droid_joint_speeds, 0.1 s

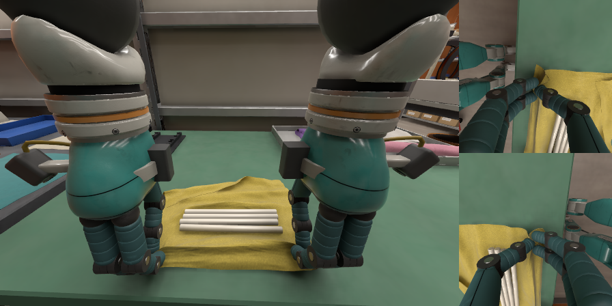R joints 104 49 -104 124 89 -61 -88, 328 -93 26, -2 0 -100, -100 -3 2, 0, tips 0 -10 144, 12 3 146, -12 2 146. L joints 114 45 -115 124 -87 51 96, 324 95 24, -2 1 -100, 100 3 -2, 0, tips 0 7 145, 12 -4 147, -12 -4 147. Torso joints 484. Base. Head 0 26. Camera 200 0 212, 90 0 -44, 0 -100 0

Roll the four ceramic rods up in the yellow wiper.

[0.02, 0.02, 0.01, 0.01, 0.03, -0.01, -0.02, 0.82, 0.000, -0.070, -0.001, 0.000, 0.073, -0.001, 0.000, 0.083, 0.000, 0.00, 0.00, 0.00, 0.00, 0.00, 0.00, 0.00, 1.00, 0.000, 0.000, 0.000, 0.000, 0.000, 0.000, 0.000, 0.000, 0.000, 0.000, 0.000, 0.000, 0.00, 0.00, 0.00]
